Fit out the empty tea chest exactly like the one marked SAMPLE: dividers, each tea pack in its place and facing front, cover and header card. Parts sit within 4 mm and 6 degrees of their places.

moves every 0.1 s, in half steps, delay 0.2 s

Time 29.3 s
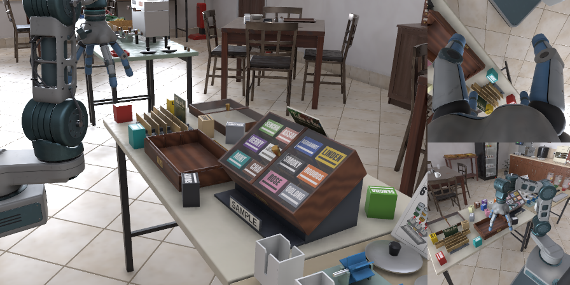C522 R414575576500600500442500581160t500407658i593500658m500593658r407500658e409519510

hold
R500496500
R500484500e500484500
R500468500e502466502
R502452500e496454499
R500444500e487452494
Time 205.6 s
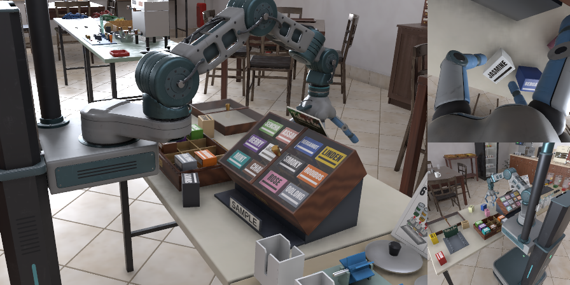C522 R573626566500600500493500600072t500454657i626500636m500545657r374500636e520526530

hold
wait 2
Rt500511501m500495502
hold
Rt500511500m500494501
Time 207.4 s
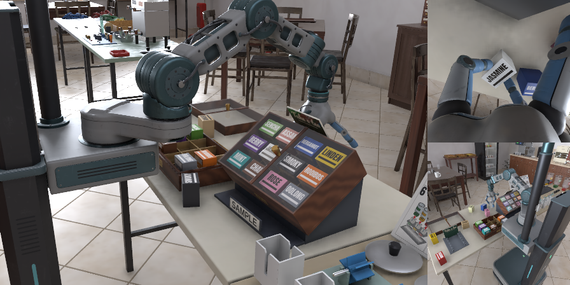C522 R573629566500600500493500600040t500470658i626500636m500529658r374500636e521528531

R496422501500498500500
R488402502500492500500
R451416511500472502500
R413444522498450502500
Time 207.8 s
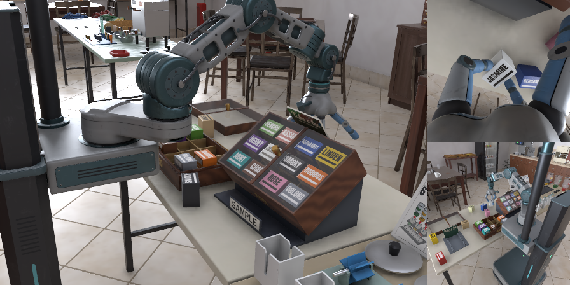C522 R573619566500600500492500600039t500471658i626500636m500529658r374500636e519523529

R387474529498434502500e435462492
R378492531499428504500e435470492
R375498529499428506500
R378500531499428506500
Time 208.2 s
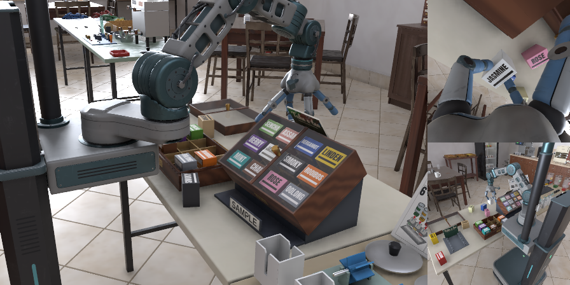C522 R560607569500600500467500594039t500471658i626500636m500529658r374500636e507512526

R376500531499428506500
R376500531501428506500
R376498531501428506500
R378498531501428506500
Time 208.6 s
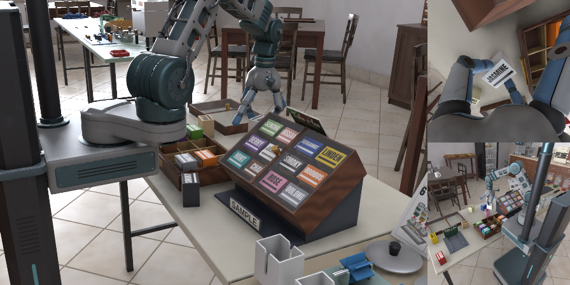C522 R530606575497600499419498558039t500471658i626500636m500529658r374500636e494506526

R378500531501428506500
R380500531501430506500
R383498530503432506500
R391498526503438506500e465498511
